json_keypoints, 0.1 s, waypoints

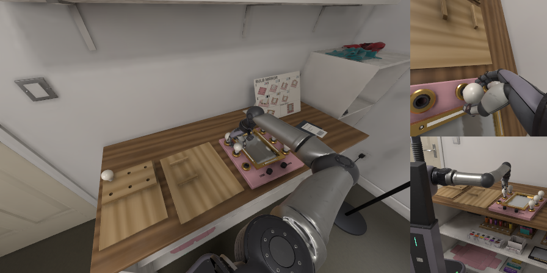R 370 -490 92, -28 -15 -95, 89 32 -31, 50, tips 12 9 104, 20 71 105, 5 71 105, -8 34 55. Base. Head -40 43. Camera 113 -56 601, 56 -47 -68, -64 -76 0
{"arm": {"points": [403.7, -472.0, 206.0, 339.0, -501.0, 103.2, 401.1, -478.7, 81.3], "thumb": [12.1, 8.6, 104.2], "index": [20.0, 70.6, 105.1], "middle": [5.0, 70.8, 105.2], "ring": [-8.2, 33.8, 55.2]}, "base": [0.0, 0.0, 0.000], "head": [-0.700, 0.749]}

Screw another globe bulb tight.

{"arm": {"points": [382.8, -438.8, 200.8, 357.6, -516.4, 106.4, 382.3, -459.0, 77.6], "thumb": [12.1, 8.8, 104.2], "index": [20.0, 70.5, 105.1], "ring": [-8.2, 33.8, 54.5]}, "base": [0.1, 0.5, 0.000], "head": [-0.696, 0.749]}
